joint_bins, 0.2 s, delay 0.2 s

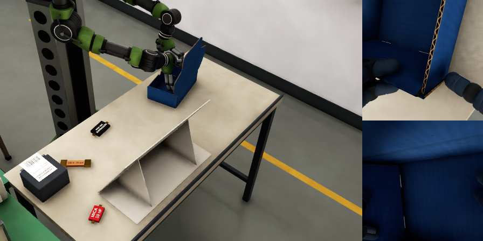R joints -16 -6 81 71 -49 69, 478 6 858, 39 34 -86, -7 -92 -39, 120, tips 0 -69 145, 12 68 146, -12 68 146. L joints -12 -12 93 16 -89 3, 409 94 840, 48 -29 -83, -87 -4 -48, 45, tips 0 32 130, 12 -30 130, -12 -31 130. Torso joints 784. Base. Camera 941 -1391 2012, -22 69 -69, 93 35 5

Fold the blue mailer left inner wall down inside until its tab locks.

122 131 123 117 135 134 246 128 128 128 128 128 128 128 128 128 128 129 127 128 128 128 84 128 128 128 128 128 128 128 128 128 128 128 128 128
